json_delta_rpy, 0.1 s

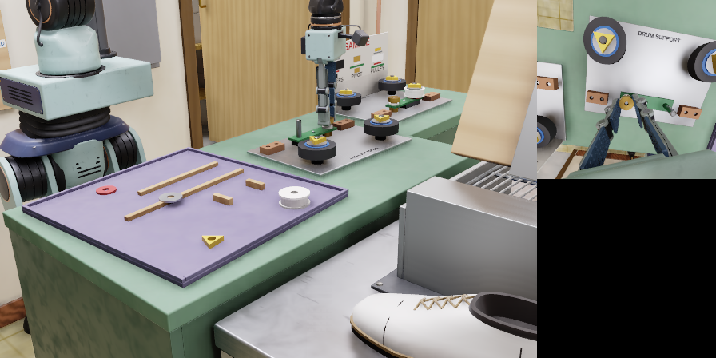R 471 348 56, 0 0 -100, 38 -92 0, 27. Base. Camera 1318 -659 417, -67 65 -36, 71 71 -4

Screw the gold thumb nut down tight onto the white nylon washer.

{"arm": {"position": {"x": 0.1, "y": -0.7, "z": 0.0}, "rotation": {"roll": -0.1, "pitch": 0.0, "yaw": -11.5}, "grip": 0.00}}
